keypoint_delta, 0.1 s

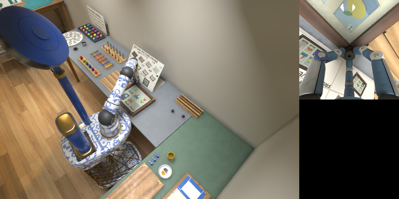R -141 1311 1182, -1 100 0, -85 -1 52, 23, tips 0 -18 147, 18 9 147, -16 10 147. Base. Camera 2186, 0 81 59, 100 0 0

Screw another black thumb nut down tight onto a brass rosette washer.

R499500501479500496524501500t500508497i488496495m509494495 B500500500
